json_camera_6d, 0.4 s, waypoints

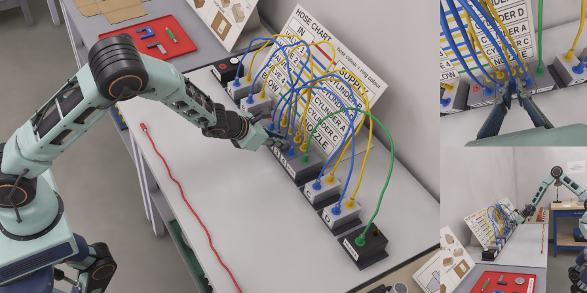R 171 -16 1388, 67 17 72, 46 68 -58, 12. Base. Camera 1121, 0 -65 -76
{"arm": {"position": [0.171, -0.016, 1.388], "rotation": [0.589, -0.716, -0.374, 0.455, 0.677, -0.579], "gripper": 0.012}, "base": [0.000, 0.000, 0.000]}

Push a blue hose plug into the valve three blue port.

{"arm": {"position": [0.171, -0.017, 1.386], "rotation": [0.589, -0.717, -0.374, 0.455, 0.676, -0.579], "gripper": 0.024}, "base": [0.000, 0.000, 0.000]}
